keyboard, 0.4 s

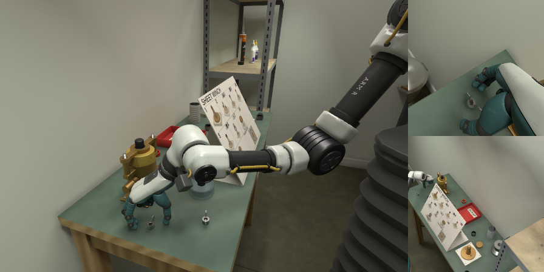R -129 416 411, 0 100 0, -99 0 -11, 59, tips 16 10 125, 24 83 125, 7 83 126, -10 40 65, -22 39 57. Base. Camera 434, 0 41 91, 100 -1 0

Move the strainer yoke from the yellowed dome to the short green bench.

> a2 r68 w8 e2 little 0 0 1
